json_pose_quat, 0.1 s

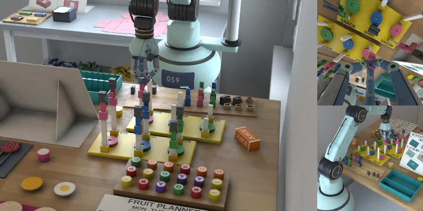R 578 -24 200, -1 -2 -100, -6 -100 2, 4, tips 0 -8 145, 9 6 145, -10 6 145. Base. Camera 1990 338 862, -87 -19 -46, -22 98 1
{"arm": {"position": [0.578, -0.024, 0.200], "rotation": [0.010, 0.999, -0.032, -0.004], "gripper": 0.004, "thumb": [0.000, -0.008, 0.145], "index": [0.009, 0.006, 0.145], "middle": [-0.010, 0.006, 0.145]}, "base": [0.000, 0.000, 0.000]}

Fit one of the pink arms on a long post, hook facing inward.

{"arm": {"rotation": [0.009, 0.999, -0.032, -0.004], "gripper": 0.006, "thumb": [0.000, -0.010, 0.145], "index": [0.011, 0.007, 0.145], "middle": [-0.011, 0.007, 0.145]}}
